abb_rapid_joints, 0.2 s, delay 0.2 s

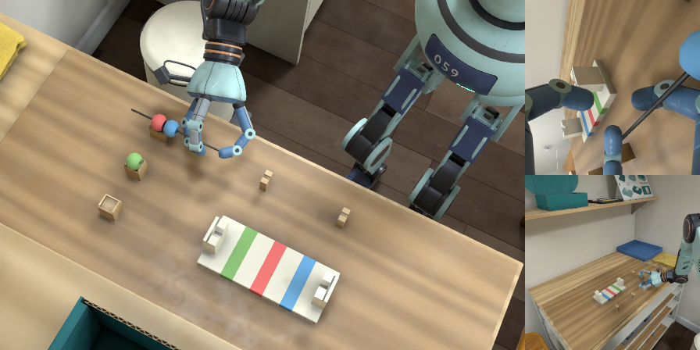R joints 40 44 106 -82 -63 -136, 526 -205 73, 76 45 -46, -53 4 -85, 37, tips 0 -27 132, 23 13 133, -22 13 132. Torso joints 260. Camera 898 143 1178, -34 -21 -92, -64 77 5
MoveAbsJ [40.5,44.1,106.3,-82.0,-62.8,-136.0], vmax, fine, tool0;
g_MoveTo 37.1;
Set_thumb [0.0,-26.7,132.3];
Set_index [23.3,13.5,132.6];
Set_middle [-22.3,13.4,132.3];
Set_torso [260.1];

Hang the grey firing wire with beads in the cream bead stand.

MoveAbsJ [38.4,39.1,108.8,-81.5,-61.3,-133.4], vmax, fine, tool0;
g_MoveTo 36.6;
Set_thumb [0.0,-26.6,132.3];
Set_index [23.2,13.2,132.4];
Set_middle [-22.5,13.6,132.5];
